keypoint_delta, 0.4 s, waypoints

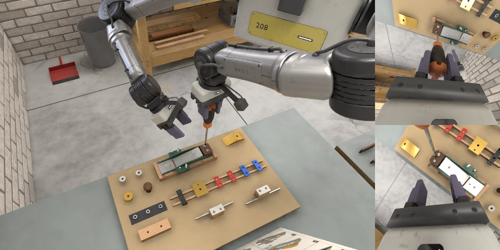R -17 670 558, 63 74 -23, -35 1 -94, 52. L 64 552 527, 0 100 0, -84 0 -54, 31. Base. Camera 808, 0 76 65, 100 0 0

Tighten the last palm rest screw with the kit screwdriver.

R500499500501501500501501500 L503499494540501509460501494 B500500500
